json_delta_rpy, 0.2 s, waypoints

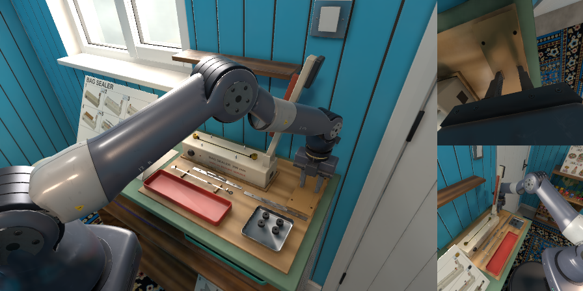R 382 -555 31, 0 0 -100, -55 -84 0, 35. Base. Camera -168 -311 600, 81 4 -59, 1 -100 -6

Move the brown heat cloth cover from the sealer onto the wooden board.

{"arm": {"position": {"x": 0.8, "y": 0.0, "z": -6.8}, "grip": 0.24}}
